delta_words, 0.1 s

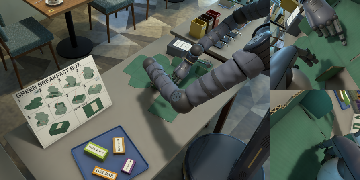R 259 1060 1080, -22 96 16, -57 0 -82, 74, tips 15 -13 123, 15 108 123, 6 44 75, -9 40 66, -21 39 60. L 116 986 1023, -15 98 10, -58 0 -82, 59, tips 15 -11 125, 24 -84 126, 6 -86 126, -10 -40 66, -21 -39 60. Base. Camera 1071, 0 72 69, 100 0 0

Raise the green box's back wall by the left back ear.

R right 4 down 19 away 1 tipnear 1 tipright 1 close 15t509518504i503502499m500500500r500500500l500500500 L left 3 down 5 away 2 tipaway 0 close 7t500497500i500505500m500505500r500500500l501500500 B500500500
